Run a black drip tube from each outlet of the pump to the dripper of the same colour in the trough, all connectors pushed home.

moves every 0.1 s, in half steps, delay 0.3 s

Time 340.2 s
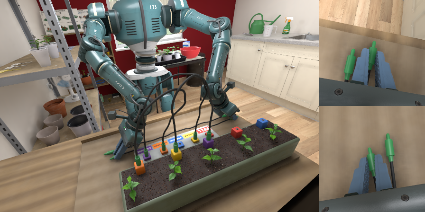C530 R450604343442576472457501590011e433522398 L575606390561576522535500406011e565518433

R508476501508512483500 L499476494492490517500
R514460503511520473500 L499460486487482529500
R520452504513526465500 L494450482483476536500
R528446503510532459500 L494442476478472538500
R535448507508534457500 L494444475476470539500
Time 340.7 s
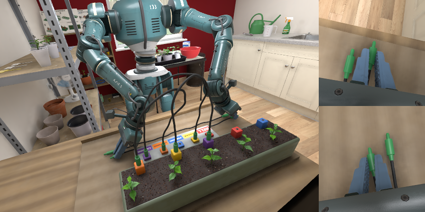C530 R451602343445580476461501592011e431520397 L576603390556580522538499408011e568515435

R541452508506534457500 L491446471473468537500e546468538
R543454508504536457500 L491448467471468535500
R545456510500536460500e459476496 L489448465469468531500
R549458509496538460500 L489450465467466529500
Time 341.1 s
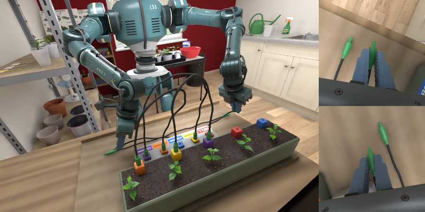C530 R456592344467594492481502598011e422513395 L574592385528594517555498417011e579508441

R557460511494538462500 L484452463466466527500
R566464514492538461500 L484454461464466526500
R576470515488536461500 L480458460464468524500
R586476518486536461500 L478460458462468524500
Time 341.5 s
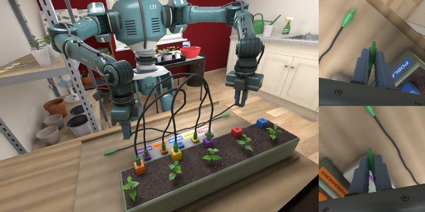C530 R467582346498600497512504599011e411508394 L572580377501600495576496435011e589503451

R603484522486536461500e504508500 L472464455462470522500
R615492525484534461500e520506498 L470470455464472520500
R621500526482530464500 L468478455467476515500e505502508
R625506526483526468500 L466484457469480513500e500500500
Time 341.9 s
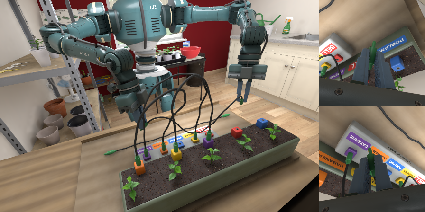C530 R484575350523596485539505592011e407509394 L568571368489594468590496456011e594503458

R627512526483522469500 L464486455469484513500
R625516520483520468500 L465492451469486513500
R617526509481514468500 L468502441469486511500
R602532492479510468500 L471512432471488509500
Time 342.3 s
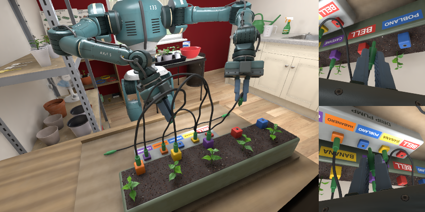C530 R509576355541585467558504582011e419513394 L561566359486582445596497473011e594504458

R571534483484504475500 L478520440478492506500
R538532482491500485500 L488522457486496503500
R515522485497498492500 L496518476
R507514491 L499512488
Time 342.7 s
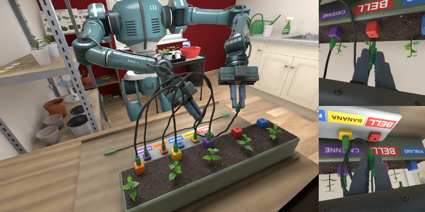C530 R531580356554570454565501576011e430523398 L555567348486569429598500481011e591509454

hold
hold
hold
hold
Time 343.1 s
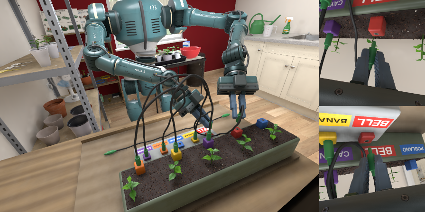C530 R536585354559564452564498577011e435529401 L553570342487565425598500483011e587513450

hold
R498506498 L502508498
R498512496 L502514498
R498516496 L502518498
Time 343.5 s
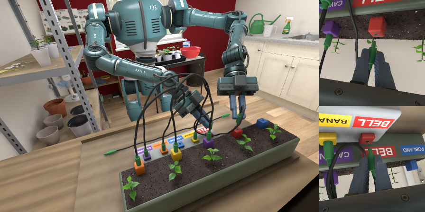C530 R536585354559565452564499577011e435529401 L553571342487565425598500483011e587513450

R500516500 L500516498
R500518500e507504505 L500518500
R500520500500500502500e509502505 L500522502
R496526500e509504505 L502530504504498500500
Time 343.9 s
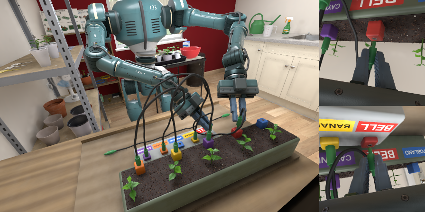C530 R536588353559565452564499577011e435530401 L554573341487565425598500483011e586514450

R496540498505500506500e511510509 L502542504508498499500
R494550499507500507500e515510509 L505554506512500499500
R492558501507500509500 L507566505514500497500
R492566501509502511500 L507574507516500496500
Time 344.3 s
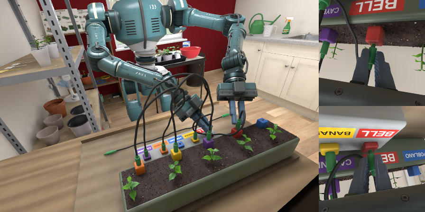C530 R536590353560564451564499577011e437530402 L553576341487564424599500483011e585516449

R490570499 L507574507
R490564499511502511500 L507574507
hold
hold
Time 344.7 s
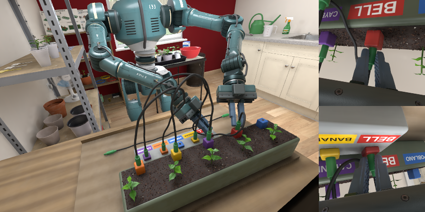C530 R536591353560564451564500577011e438531403 L553577341487564424598500483011e584517449

R494536499509502507500 L505542506512498499500
R498514498504502504500 L502516502506498499500e507492505
R498506498 L502506500504500500500e504490502
R498502498502502502510 L502502500504500500510
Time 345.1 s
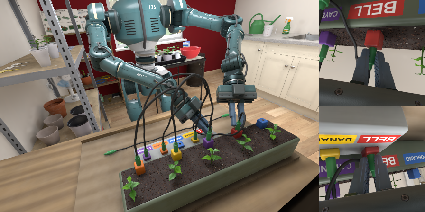C530 R536591353560563451564500577011e438532403 L553577341487563424598500483011e584518449

R498502498502502500509 L502502500502500500509
R500500498502500500500
R500500500
hold
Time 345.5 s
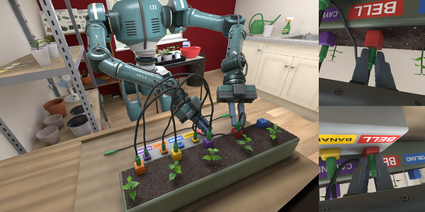C530 R536592353559564451564500577018e436532403 L554577341487564424599500483016e585517449

R496500504 L500498504
R491496507 L501496510
R479490514500500502500 L504490524502500500500
R466484523503500506500 L506484540508502499500
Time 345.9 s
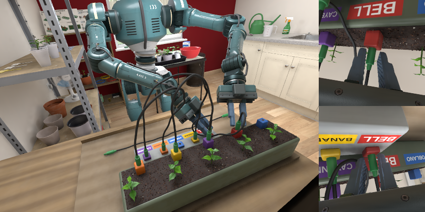C530 R536591353559564452564499577020e436531403 L554577341487564425598500483020e585516449

R441474532512494517500 L514474559520508496500
R417468534519486528500 L517470573533516491500
R408472525524478538500e451408467 L517476569543522488500
R411484513526474542500e470418477 L510490557547526485500
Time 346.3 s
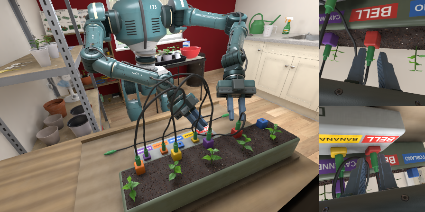C530 R531589357557567453564500577020e431530401 L555575347486567427598500482020e589515453

R414490500526470544500e481444488 L507504548549530483500
R411496495524468544500e485468495 L504512544546532481500
R410498489522468544500e496476498 L502516544544532480500
R408502485518468544500e508480497 L502522544542530478500
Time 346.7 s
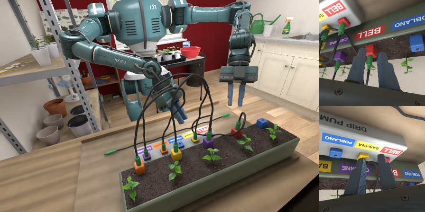C530 R510584361539589476549502587020e419513394 L558571362484589457593499463020e591503454

R410504485516466545500 L502526540540530476500
R410506483513466547500 L502528538540532472500
R410506481509466547500 L500530538537532470500
R408508481507466548500 L502532540535532468500
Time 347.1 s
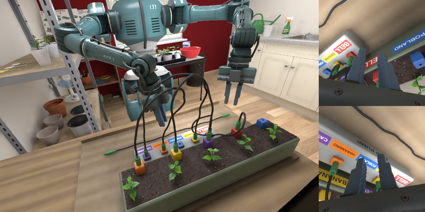C530 R491584359513599496526501596020e420509394 L558575371493599489582500443020e585501446

R412510480502468546500e524492500 L504534540531532467500
R416514482500466546500 L504536540529532465500e452506462
R418518482496466547500 L504540542527532463500
R422524483494466545500 L504542542524532461500
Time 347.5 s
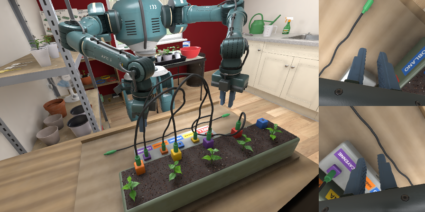C530 R474585355483599501505500600020e423508394 L558580378512599511569500427020e578502440

R431532489492468543500 L506546542522532462500
R441534492492468539500 L508546539519530466500
R459532494493476529500 L509538531514522475500
R474526499494484519500 L508530525508516481500
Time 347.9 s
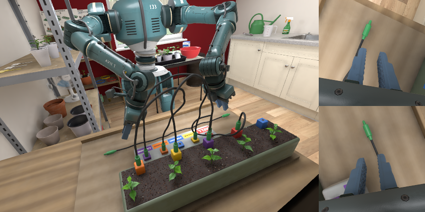C530 R457589352453588490481500598020e427508394 L559589387542588523550499413020e569504433

R490516499497492510500 L503516512503508490500
R496506500498496504500
L500500500500500500500
R500500500
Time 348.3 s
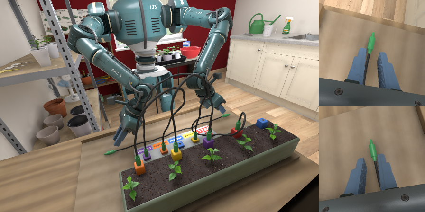C530 R449595350440576478465500594020e429512395 L561597393560577523536500407020e563510431

R500504500 L502502500
R490516497 L512514503
R479530494500500498500 L525528508e517526514
R473538491e480532504 L531536511e522538518
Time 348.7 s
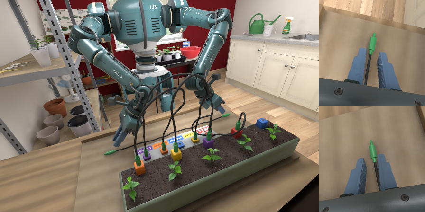C530 R449595350439576477465500594020e429512395 L561597393560577523535500407020e562510431

R473536491e476538506 L529536511502502500500
R479528494 L521526508
R485516495 L513516505
R496508496
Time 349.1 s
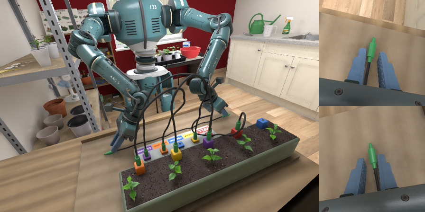C530 R445602349440577477465500594020e426518396 L566603395560576523535500406020e566516433

L502504500
R500500500
hold
hold
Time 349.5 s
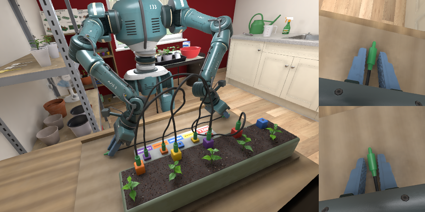C530 R443604348440577477465500594020e425520396 L568605396560576523535500406020e566517434

R500500500502500500480 L500500500500500500480
hold
hold
hold
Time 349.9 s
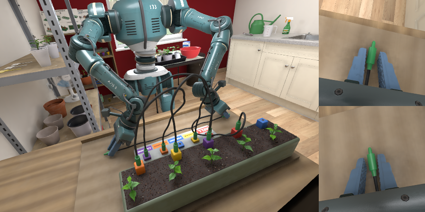C530 R443604348440577477465500594020e425520396 L568605395560576523535500406019e566517434

hold
hold
R504490500501504492500 L500488498497494508500
R506478499504510482500 L501476492492490517500
R510462497507518471500 L502460484487482527500
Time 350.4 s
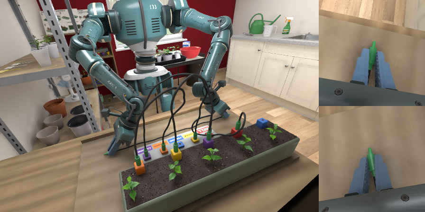C530 R443604348440577478465500594011e425520396 L568605395560576523535500406011e566517434

R516454496508524463500 L500452480483478536500
R522448496508528459500 L501444474480474540500
R526450498506530457500 L503446470478472538500
R530452497502530458500 L503446466475470537500
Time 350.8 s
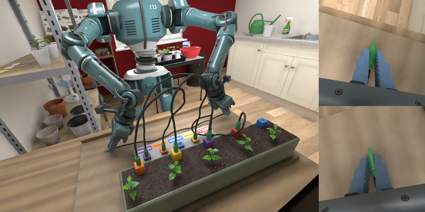C530 R444599348451586485473501596011e420516395 L568599393547586522543500410011e571513436

R532456497498532458500e454476500 L503448464475470535500
R534458497496532460500 L502448462473470535500
R536460499494534460500 L502450460471468533500
R540464498492534461500 L504452459469468529500
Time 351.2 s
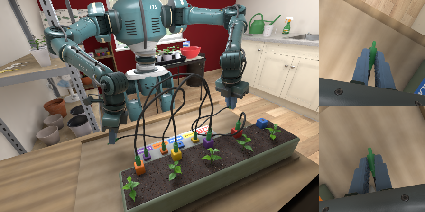C530 R450589347477597496495503600011e409511394 L569588387518598513561500421011e582507444

R544466498490534463500 L504454459466468527500
R550472499488534463500 L506456461466470527500e530492543
R556476501486532463500 L510460463464470526500
R564482502484530463500 L513462467462470522500
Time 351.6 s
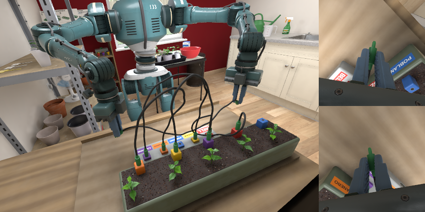C530 R458581347505600493521506598011e399507396 L570577378494600493577500437011e590505452

R573486503482530464500 L517466470460470520500
R585496508482528462500e500514502 L522472474460470518500
R597502509482526462500e516522498 L526478475460470518500
R607512508480524462500 L530482473457472514500
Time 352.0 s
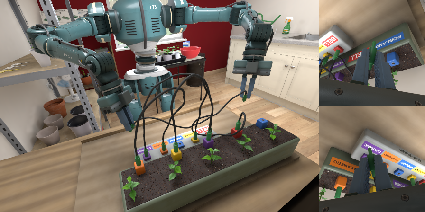C530 R470576347527594479544507589011e393508398 L572569371482592464589500455011e596504462

R613518501478522462500 L529490465459474512500
R604526490480512464500 L515506446467480509500
R586532476483504468500 L503522431478488504500
R556532473488500479500 L496528438490494501500
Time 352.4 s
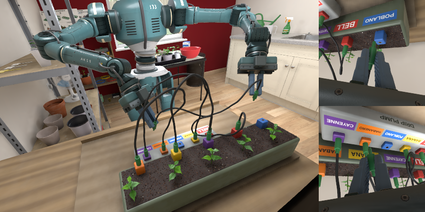C530 R491577348546579460562504579011e397514397 L578564365484574435597500475011e601507472

R530526479493500489500 L496526458
R513516487 L498518478e488502477
R505512491 L499512490
hold
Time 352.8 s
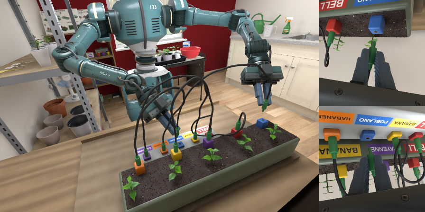C530 R507583344559564451564500577011e407527399 L579568353487564425599500483011e598512467

hold
L498500500
hold
hold
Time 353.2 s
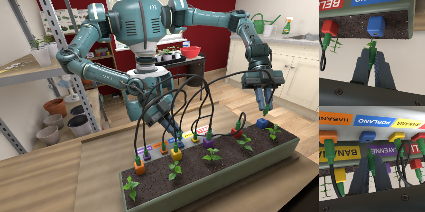C530 R508585343559563450564500576011e410529399 L579571351487564425599500483011e596512464

R500500500
R500504500 L500504500
R500510500 L500510498
R500516500e504500502 L498516498
R500518500 L498516500
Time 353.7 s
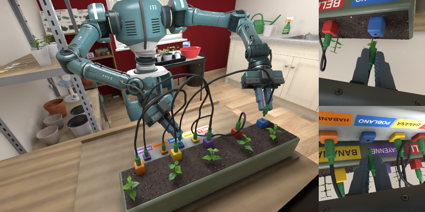C530 R508585343559564450565500576011e410529399 L578571351487565425599500483011e596513464

R500518500 L500518500
R498520502 L502520500
R498524500502500502500 L502524502502500500500
R496534500504500504500 L502536504506500499500
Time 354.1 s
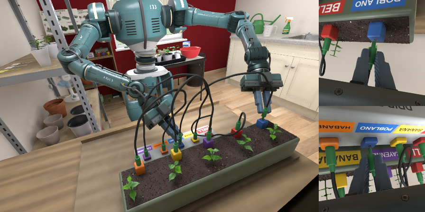C530 R508588343559564450565500576011e410529400 L578574351487565425599500483011e595513463

R496544502507500505500 L502550504510500499500
R494554503507500509500 L505560506512500499500
R492562503509500511500 L505572508514500499500
R492564503 L505578508518500496500
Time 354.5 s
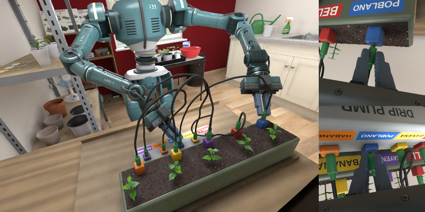C530 R508590343560563450564500577011e411531400 L578576351487564424599500483011e594515462

R490568503511500513500 L505582508
R490570503
hold
hold
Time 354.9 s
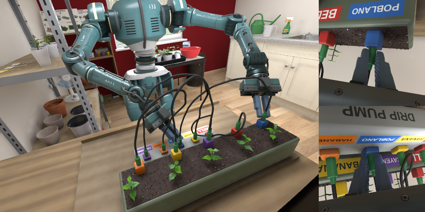C530 R508591343560562450564500577011e413532401 L578577350487563423599500483011e593517461

R494540501509502507500 L503542506514500499500
R498514500504502504500 L502514502508500499500
R500506500 L500506502506500499500
R500502500502502502510 L500502500504500500510
R500500500502502502509 L500502500502500500509
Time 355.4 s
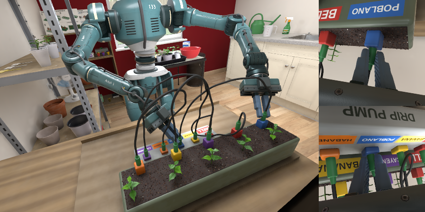C530 R508591343560562450564500577011e412532401 L578577350487563423599500484011e594517462

L500498500
hold
R500500500500500500500
hold
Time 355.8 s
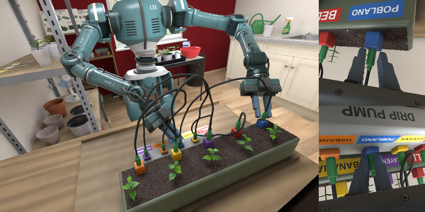C530 R508591343560563450564500577011e411533401 L578578350487564424599500483020e594517463

R500502500
R496500502 L500500502
R494498505 L501498508
R489496509 L504494518
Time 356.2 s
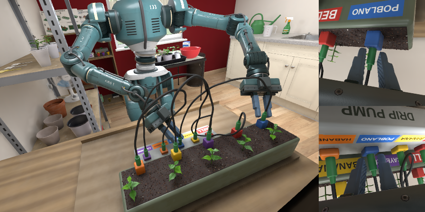C530 R508591343559563450564500577020e411532401 L578577351487564424599500483020e595516463

R483492516 L505488530
R468482527e454490502 L509474549
R453472539 L511458569e535468567
R441462552500500502500 L514442581
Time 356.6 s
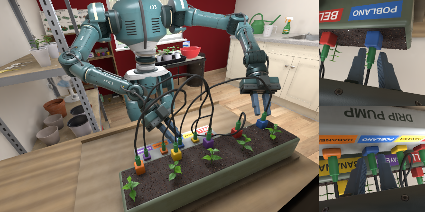C530 R506591344559563450564500576020e409532401 L579576353487564424599500483020e596516464

R434456563500500502525 L512430583500500500525
R436460562 L511426577
R443474556500498498500 L511432567
R458486542498498498500 L507450550
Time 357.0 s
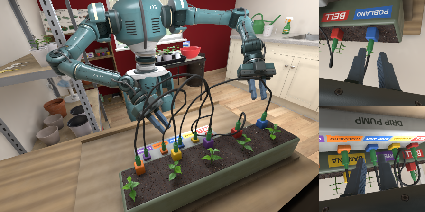C530 R496584353559564450565500576020e397530402 L581566367488564424599500484020e602510477

R473492529 L505468534502502502500
R489498515 L502484516
hold
hold
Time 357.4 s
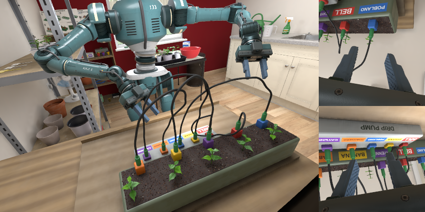C530 R485578364560563450564501577045e382528408 L583554380488564424599500484045e605504494

hold
hold
hold
hold
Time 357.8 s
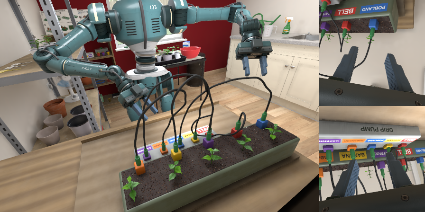C530 R485579365560563450564501577045e380528409 L583552381487564425599500483045e606504496

hold
hold
hold
hold
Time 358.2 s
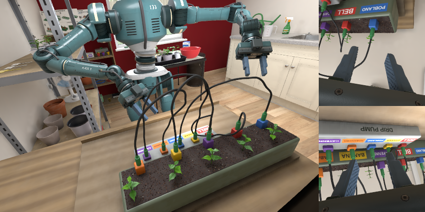C530 R485579365560563450564501577045e380528409 L583552381487564425599500483045e606504496

hold
hold
hold
hold
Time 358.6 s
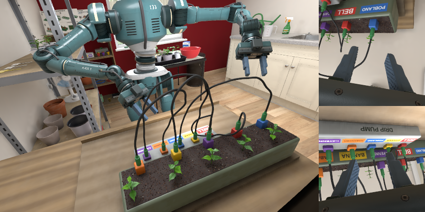C530 R485579365560563450564501577045e380528409 L583552381487564425599500483045e606504496

done
